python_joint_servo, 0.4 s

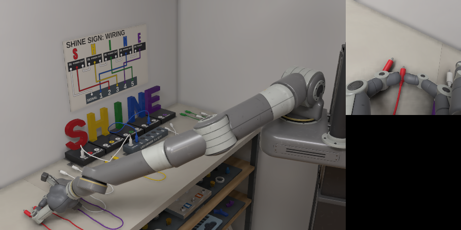R joints -62 97 -62 54 35 12 119, 846 416 13, 83 1 -56, 13 -98 18, 5, tips 0 -17 159, 30 115 165, 0 11 161, -30 118 163. Torso joints 875. Base. Camera 57 1248 804, 31 -86 -40, -94 -34 -1
arm.servo_j([-1.077, 1.690, -1.084, 0.939, 0.609, 0.215, 2.081])
arm.gripper.move(0.005)
arm.move_thumb(0.000, -0.017, 0.159)
arm.move_index(0.030, 0.115, 0.165)
arm.move_middle(0.000, 0.011, 0.161)
arm.move_ring(-0.030, 0.118, 0.163)
torso.move(0.875)
base.move(0.000, 0.000, 0.000)

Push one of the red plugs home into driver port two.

arm.servo_j([-1.076, 1.700, -1.095, 0.932, 0.606, 0.224, 2.086])
arm.gripper.move(0.000)
arm.move_thumb(0.000, 0.009, 0.141)
arm.move_index(0.030, 0.103, 0.173)
arm.move_middle(0.000, -0.026, 0.130)
arm.move_ring(-0.030, 0.106, 0.171)
